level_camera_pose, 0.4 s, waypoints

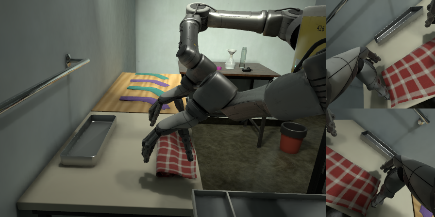R 30 376 847, -2 100 0, -100 -2 1, 101, tips 9 -9 133, 24 110 135, 6 107 135, -12 107 133. L 27 377 623, -2 100 -1, 100 2 -1, 104, tips 9 10 133, 24 -110 135, 7 -113 135, -12 -113 132. Base. Camera 438, 1 35 94, 100 -3 0
R508594462498600500400498501101t500500500i500500500m500500500r500500500 L507594406498600499600502499104t500500500i500500500m500500500r500500500 B500500500

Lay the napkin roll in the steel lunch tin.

R508595462498600500400498501090t501507501i501495500m501493500r500497499 L507596406498600499600502499091t501491501i501505500m500507500r500507500
